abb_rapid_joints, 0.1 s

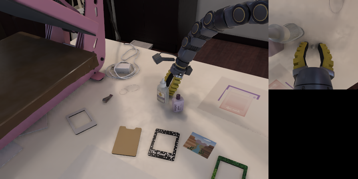R joints 1 29 -3 8 29 19 92, 573 122 18, 8 41 -91, 97 -23 -1, 30. Camera 15 448 536, 73 -26 -63, -38 -92 -7
MoveAbsJ [0.9,29.2,-2.6,8.2,29.0,18.7,92.0], vmax, fine, tool0;
g_MoveTo 29.5;

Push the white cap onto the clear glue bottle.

g_MoveTo 0.0;
